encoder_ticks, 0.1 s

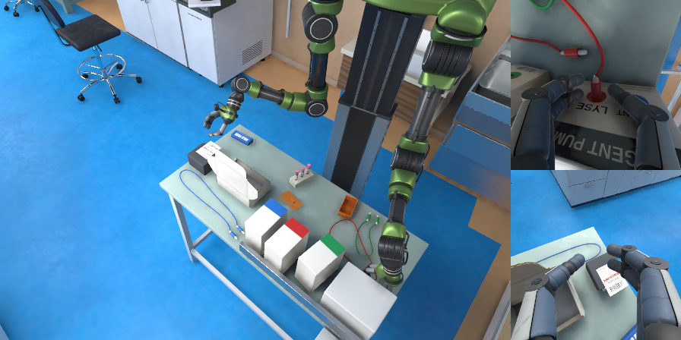R joints 59 -11 123 46 -86 53, 396 -538 1143, 53 -54 -65, -58 -80 18, 30, tips 0 -24 145, 12 23 146, -12 23 146. L joints 11 18 65 -21 -68 -113, 584 318 929, 0 -27 -96, 32 91 -26, 32, tips 0 25 146, 12 -24 146, -12 -24 146. Torso joints 841. Base. Camera 1249 206 2206, -55 -33 -77, -51 86 0
2717,1922,3452,2574,1065,2650,30,0,-24,145,12,23,146,-12,23,146,2174,2255,2793,1810,1273,762,32,0,25,146,12,-24,146,-12,-24,146,841,0,0,2048

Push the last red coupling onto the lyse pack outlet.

2717,1922,3452,2574,1065,2650,30,0,-24,145,12,23,147,-12,23,147,2192,2222,2896,1824,1212,717,31,0,25,145,12,-24,146,-12,-23,146,841,0,0,2048
